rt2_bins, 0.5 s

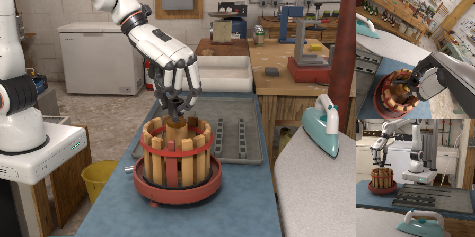R 635 -59 244, 2 3 -100, 99 -11 2, 28, tips 20 39 176, 34 90 178, 9 86 178, -14 61 80, -31 59 72. Base. Camera 941 -816 538, -34 86 -38, 93 36 -2

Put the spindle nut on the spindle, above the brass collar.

0 128 128 128 129 128 28 230 129 128 128 128 128 128 128 128 128 128 128 128 128 128 128 128 128 128
